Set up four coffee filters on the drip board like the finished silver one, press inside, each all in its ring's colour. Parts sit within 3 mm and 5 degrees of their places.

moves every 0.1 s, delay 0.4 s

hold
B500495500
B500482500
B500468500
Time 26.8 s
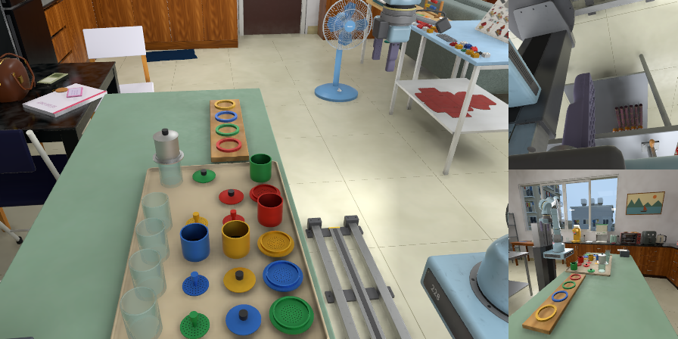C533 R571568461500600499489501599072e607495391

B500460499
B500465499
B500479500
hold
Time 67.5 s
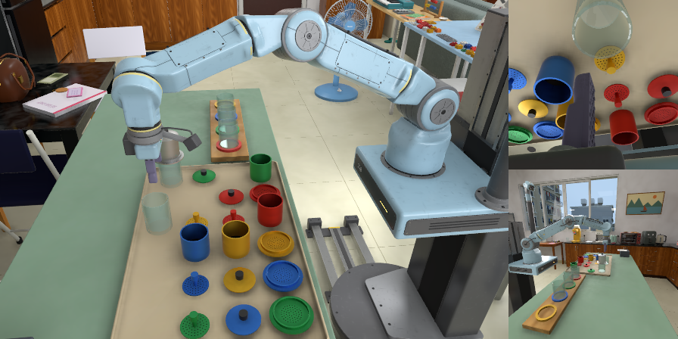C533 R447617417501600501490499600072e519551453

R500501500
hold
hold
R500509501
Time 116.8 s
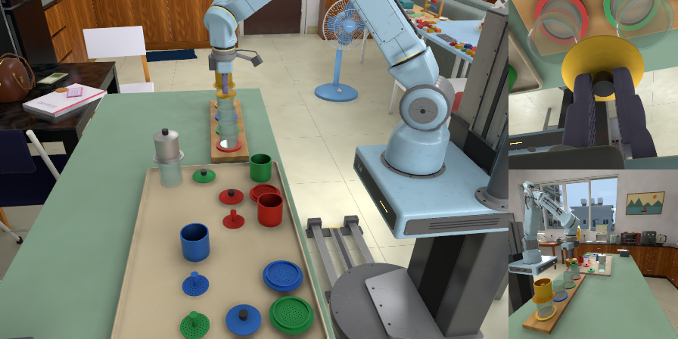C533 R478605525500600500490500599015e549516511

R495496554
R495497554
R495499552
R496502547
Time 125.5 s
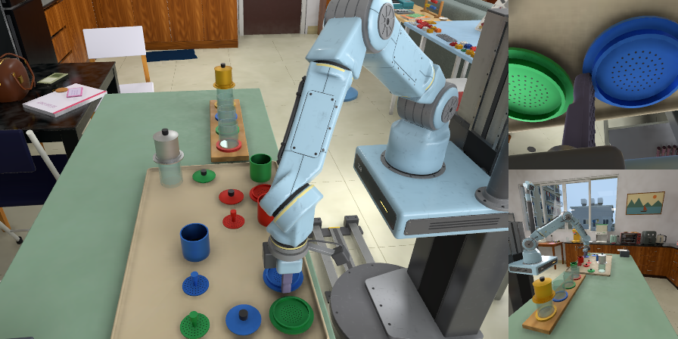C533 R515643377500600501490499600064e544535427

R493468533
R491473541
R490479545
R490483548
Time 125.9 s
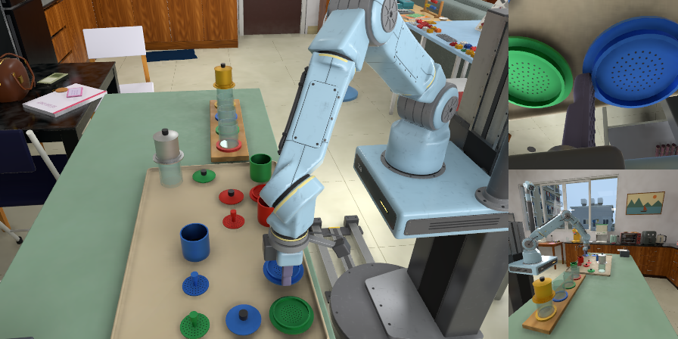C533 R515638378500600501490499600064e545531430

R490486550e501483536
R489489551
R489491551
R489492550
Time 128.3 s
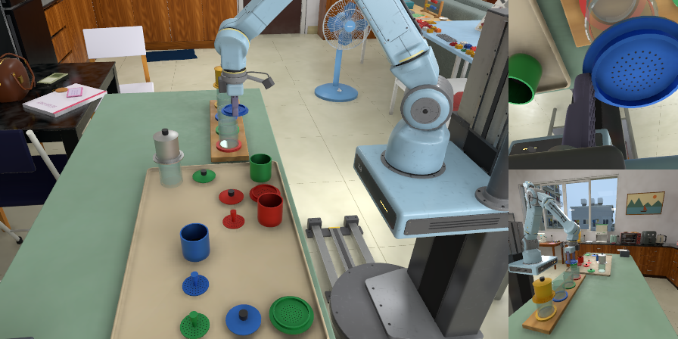C533 R484614510500600500490500599064e549514507

R489503549
R490505546
R493507536
R495510523
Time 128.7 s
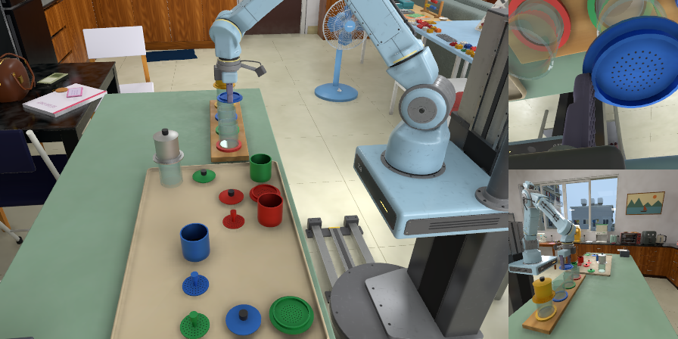C533 R480614530500600500490500599064e547518515

R498509511
R499504504
hold
hold
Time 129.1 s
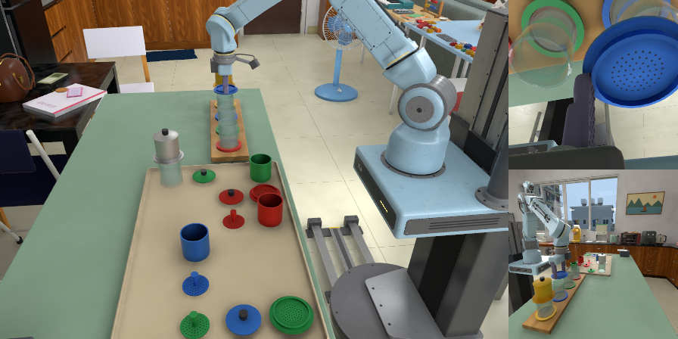C533 R476616549500600499490501599064e544526525

hold
R500504499
R500508499
R500510500
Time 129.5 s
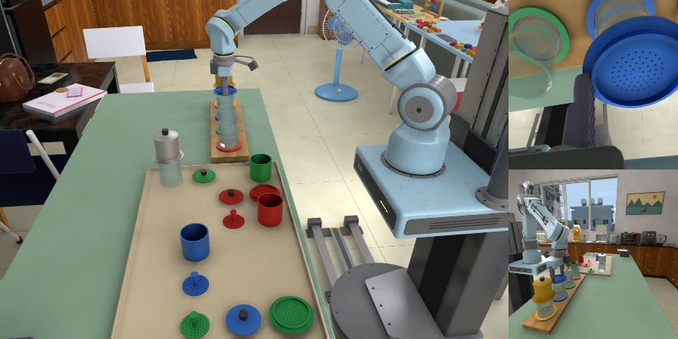C533 R475619552500600500490500600064e543529527

R500509500
R500506500
hold
hold
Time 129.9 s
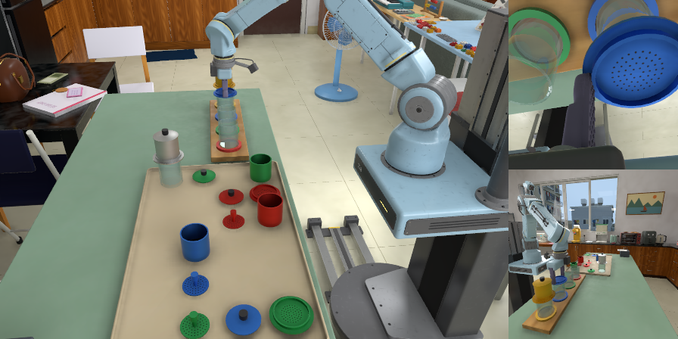C533 R475622552500600500490500599064e542530527

R500500500500500500510
hold
hold
hold
R500499500
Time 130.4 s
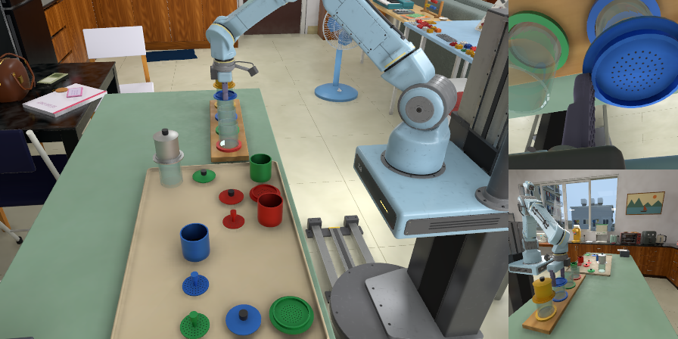C533 R475623552500600500490500599064e541530527

R500491498
R500482493
R499478482
R499478470
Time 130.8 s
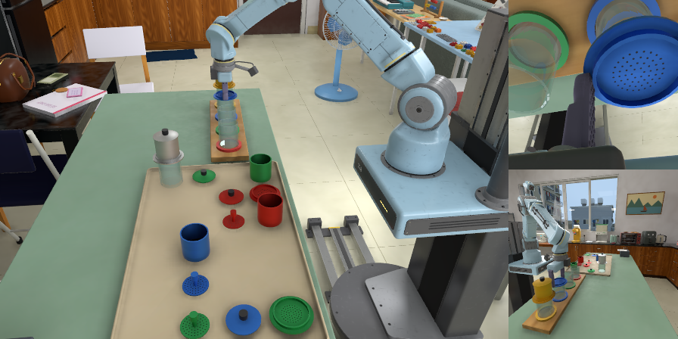C533 R475623552500600500490500599072e541530527

R498482458e506484480
R498488452
R498494449
R497497448
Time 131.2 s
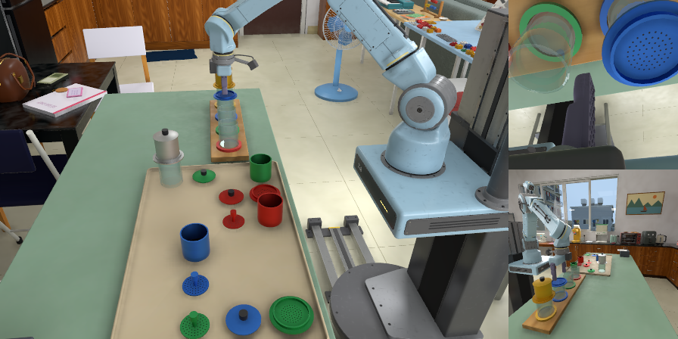C533 R475615547500600500490500600072e543527524

R497499447
R498501447
R498501449
R498502449
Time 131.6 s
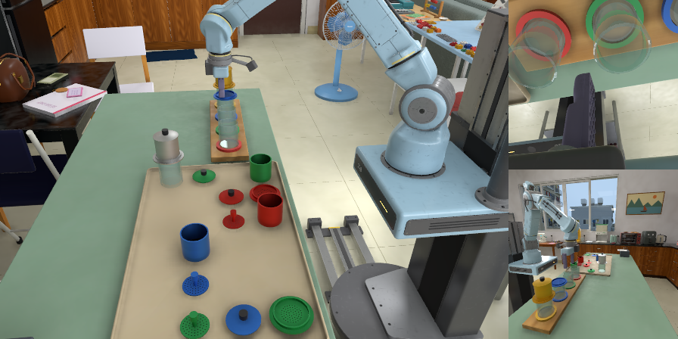C533 R474611525500600500490500600072e545520514

R498504447
R497504448
R497505448
R498506448
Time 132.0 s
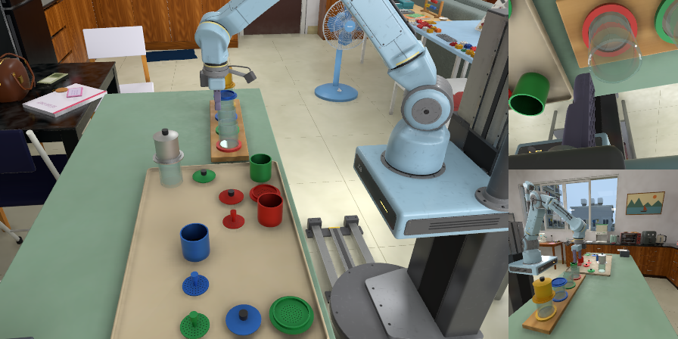C533 R474611502500600500490500600072e544517503

R498506447
R498506448
R498506448e491507477
R497506448
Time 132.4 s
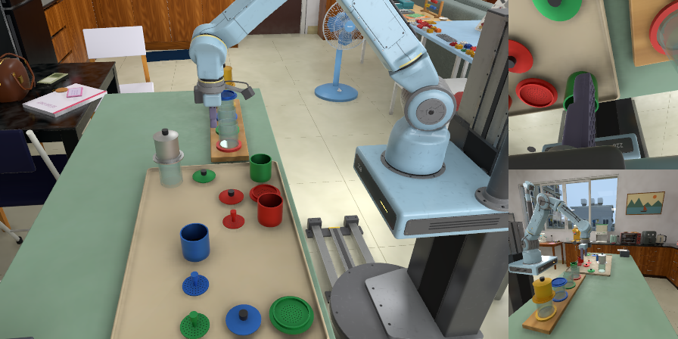C533 R473613479500600500490500600072e541517492

R497506448
R498507448
R498507449
R498507449
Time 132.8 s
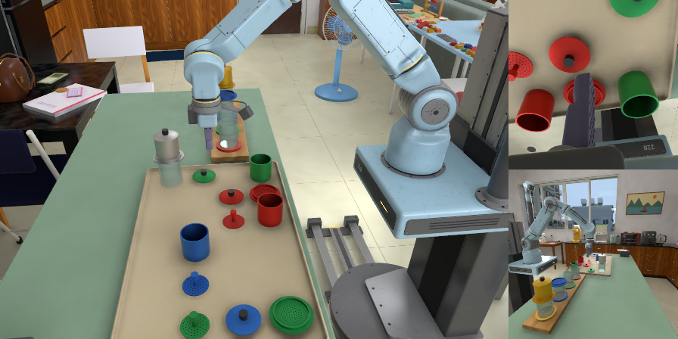C533 R472616454500600501490500600072e536520478

R498508448
R498509448
R498510449
R498510449
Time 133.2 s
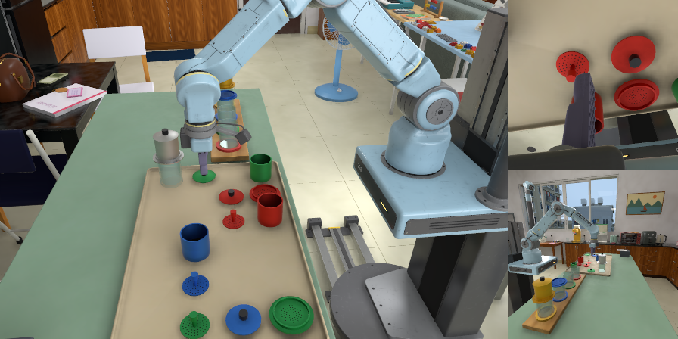C533 R472619433500600501490499600072e533524468

R498511453
R498513459
R498514472
R499513485
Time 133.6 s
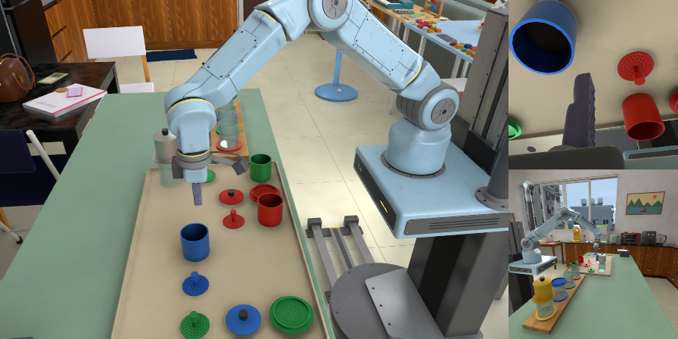C533 R471623408501600501490499599072e530535451

R500508494
hold
hold
R500508499
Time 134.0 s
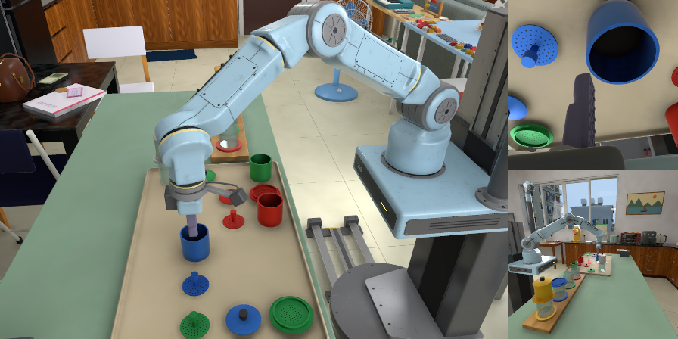C533 R471628396501600501490499599072e528542443

R500517499
R500520500
R500516500
R500509500
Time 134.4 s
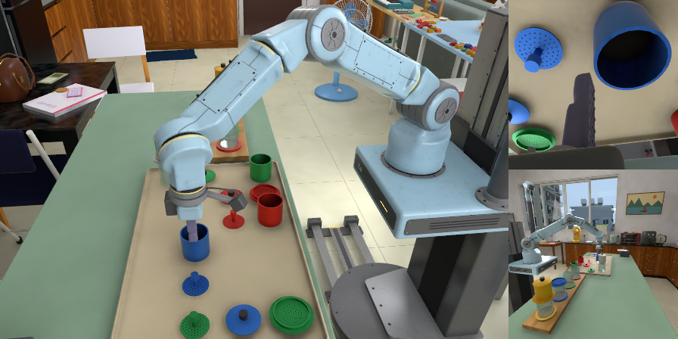C533 R471630395500600501490499599072e527544442

R500503500
hold
hold
R500500500500500500460
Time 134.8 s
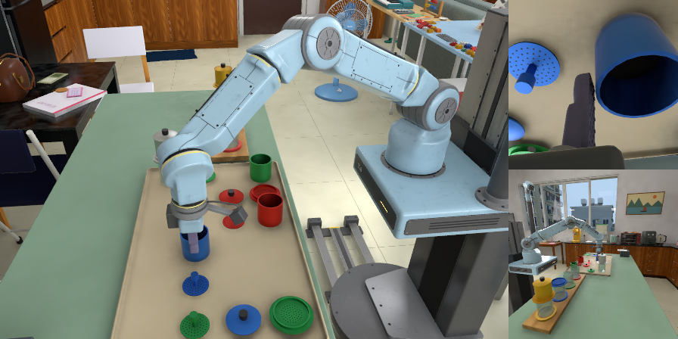C533 R471637394501600501490499599072e526547441

R500500500500500500460
R500500500500500500460
R500500500500500500460
R500500500500500500490
R500500500500500500490
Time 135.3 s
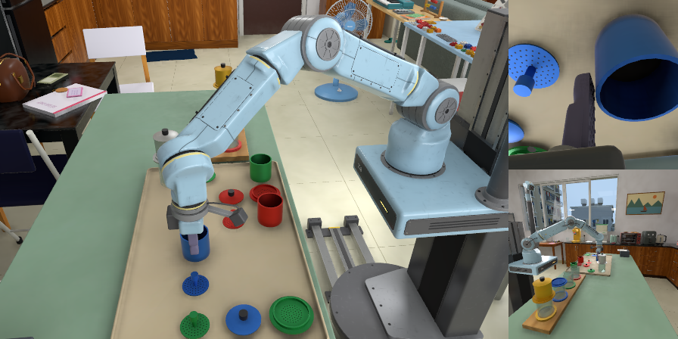C533 R471638394500600501490499599060e526548441

R500499500500500500490
R500491502e500495506
R500482507
R500477521
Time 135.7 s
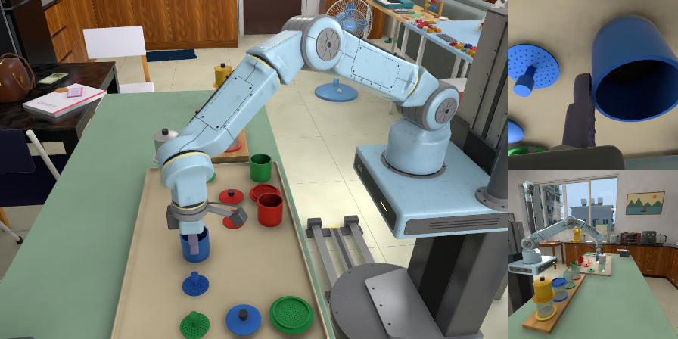C533 R471638394500600501490499600057e526548441

R501476534
R502478543
R502481548
R503484550
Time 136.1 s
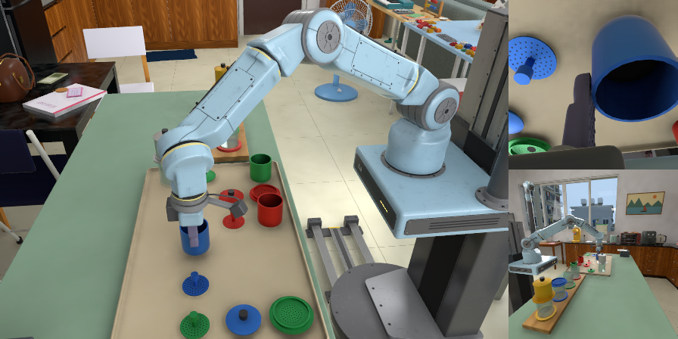C533 R471633397500600501490499599057e526545443

R502485552
R502487551
R502489551
R502489553
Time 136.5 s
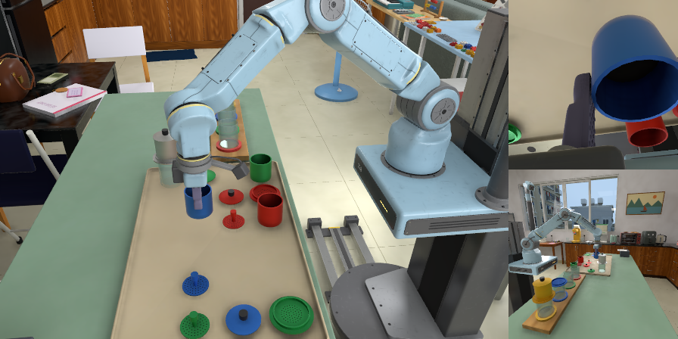C533 R471624416500600500490500600057e529533455

R502489552
R502490552
R502490553
R502490552e510491530
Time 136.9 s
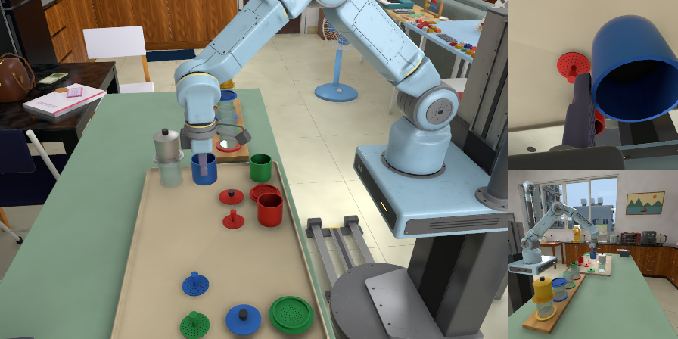C533 R472618439500600500490500600057e533524468

R503491551
R503491553
R502491553
R502492553
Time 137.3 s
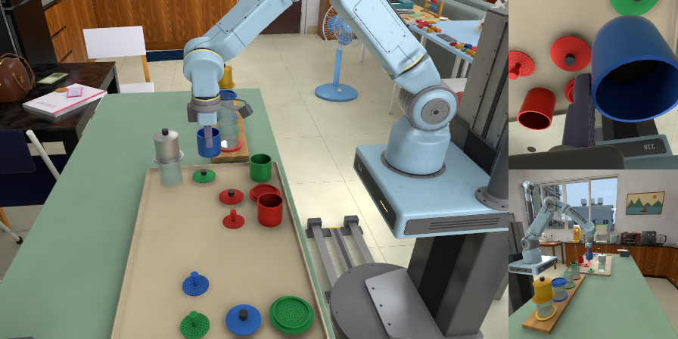C533 R472613465500600500490500599057e539518484

R502493552
R502492552
R502493552
R503494553
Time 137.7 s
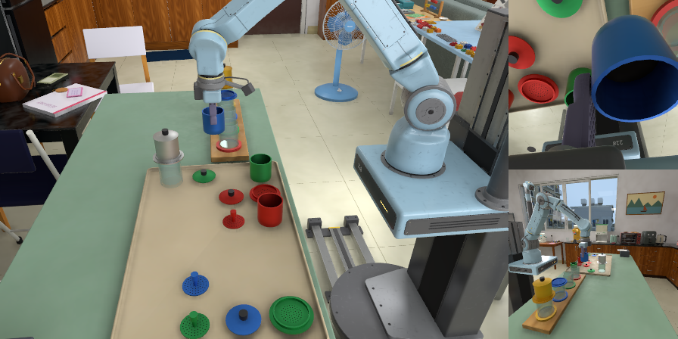C533 R473610485500600500490500599057e542516493

R503495553
R502495553
R502496553
R502498552
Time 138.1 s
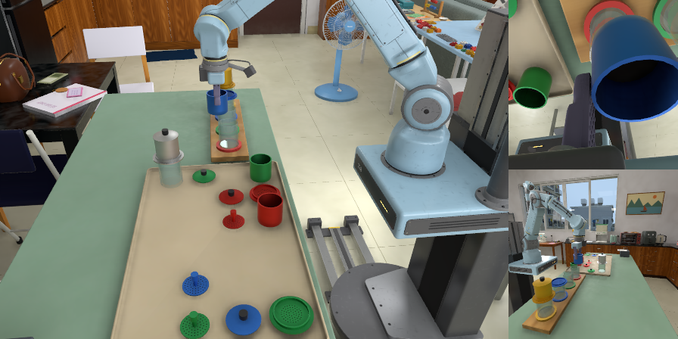C533 R474606511500600500490500599057e546516505

R502500553
R503505549e500514527
R502509541
R501513528
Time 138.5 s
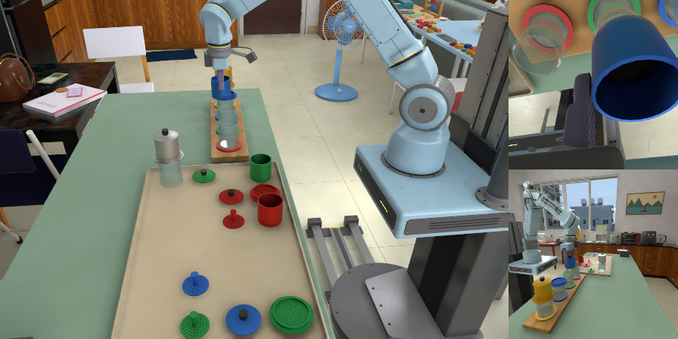C533 R475605531500600500490500599057e546518513

R500514514
R500509505
hold
hold
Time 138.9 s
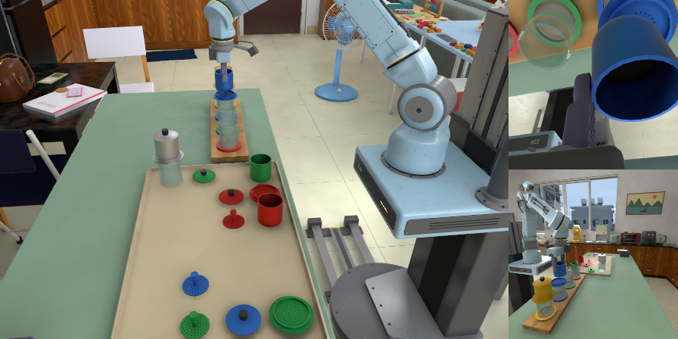C533 R475607551500600500490500600057e546524523

hold
R500503499
R500507499
R500509500
R500508500
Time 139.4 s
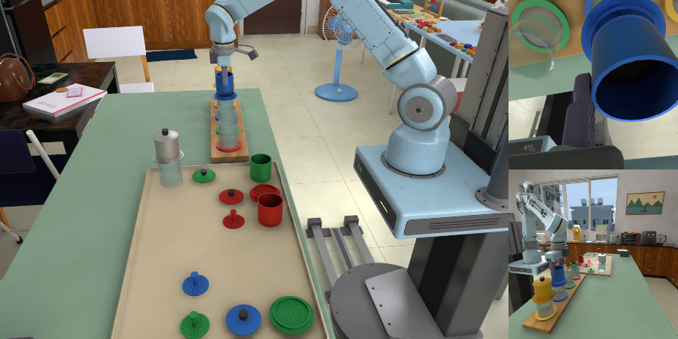C533 R475611553500600500490500599057e545526526

R500505500
hold
hold
R500500500500500500515
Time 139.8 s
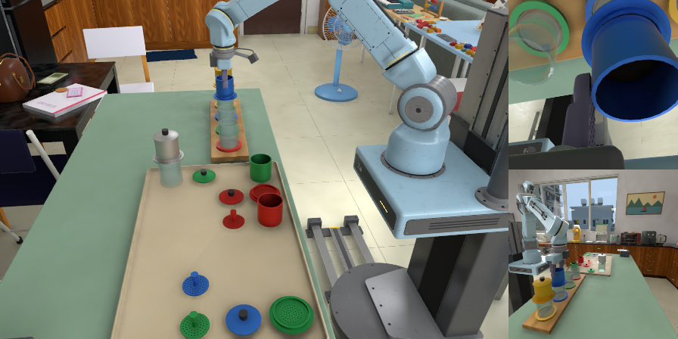C533 R475614553500600500490500599057e544527526

hold
hold
hold
R500495500
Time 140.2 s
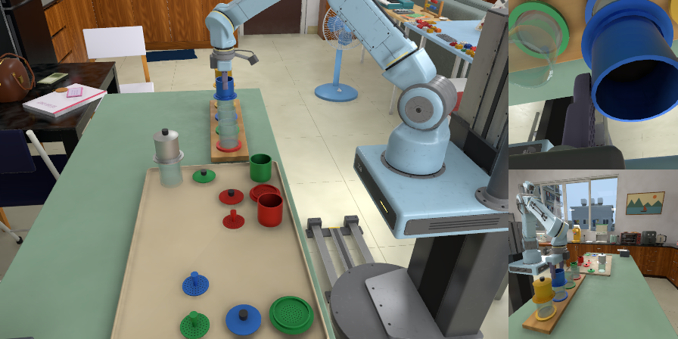C533 R475614553500600500490500599057e544527527

R500485499
R500473495
R500463488
R500463477
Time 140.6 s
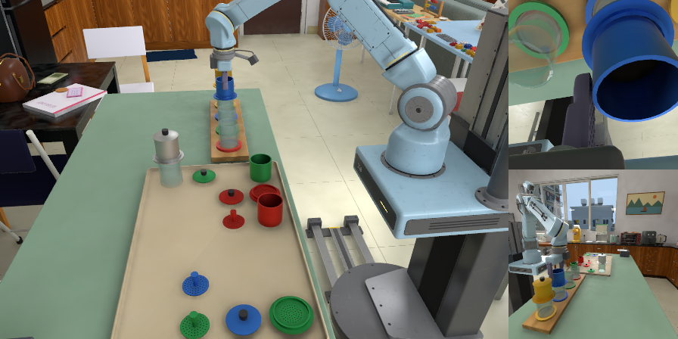C533 R475614553500600500490500599072e544527527

R499470463
R498480453
R498490448
R498497447
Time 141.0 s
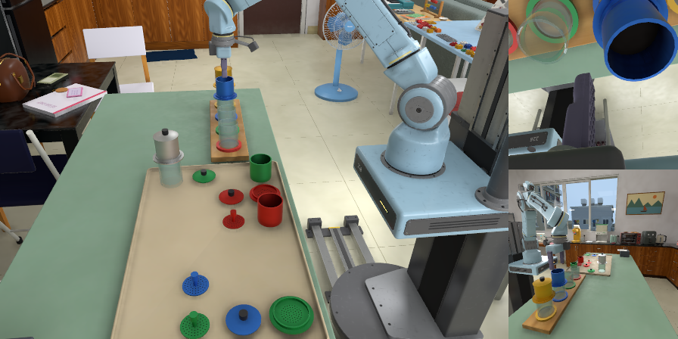C533 R475600547500600500490500600072e548521521

R498501447
R499504447
R499506447
R498508446
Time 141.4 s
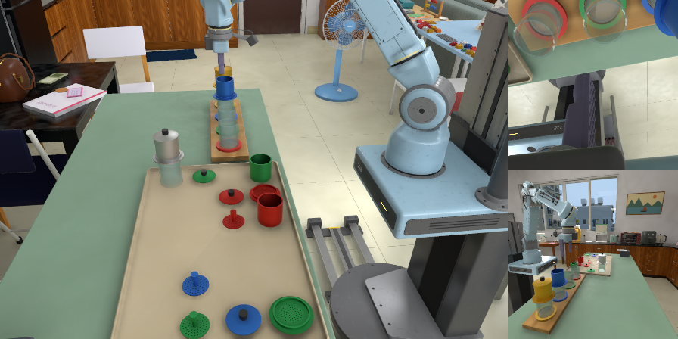C533 R475594528500600500490500600072e550515512

R498509447
R499510447e494500482
R498511447e492502483
R498512448
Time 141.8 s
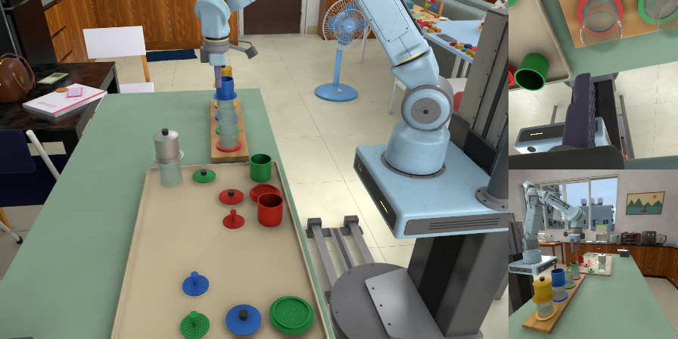C533 R474596502500600500490500600072e549512500

R498513448
R499513448
R498513449
R498514449
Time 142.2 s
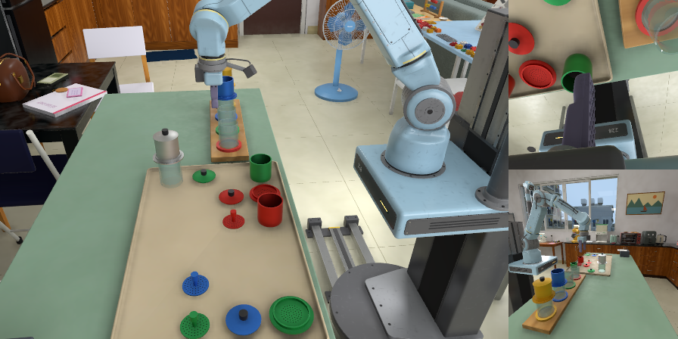C533 R474600482500600500490500600072e547512494

R499515447
R498514447
R499514448
R498515448
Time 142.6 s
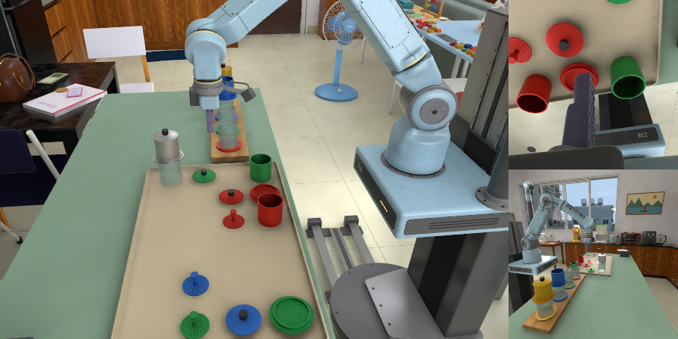C533 R474606459500600500490500600072e542515483

R498515449
R499515449
R499515449
R499516449
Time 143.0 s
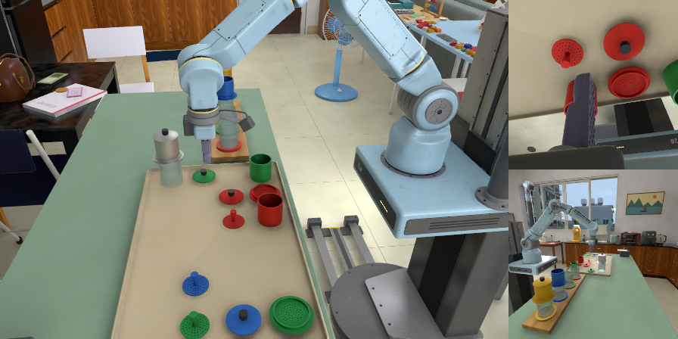C533 R474613436501600501490499600072e537521471

R498517448e490527470
R498518448
R498518449
R499518452
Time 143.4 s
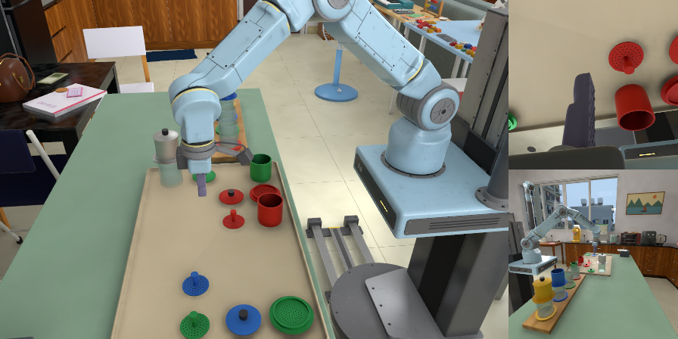C533 R473620411501600501490499599072e531531454

R499519456
R499519465
R500517478
R500511490
